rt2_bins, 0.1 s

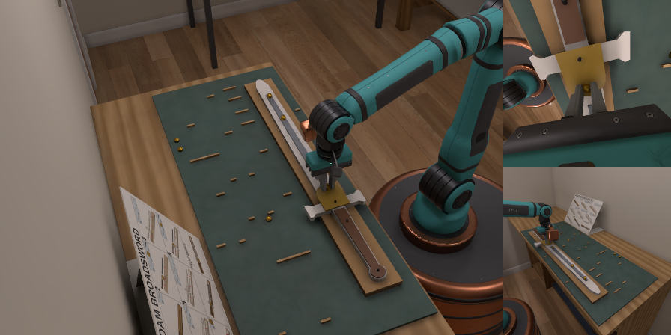R 517 174 60, 0 0 -100, 98 19 0, 15. Base. Camera 812 1183 1167, -7 -71 -70, -99 15 -5

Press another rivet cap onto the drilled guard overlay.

0 128 128 128 128 128 128 191 128 128 128
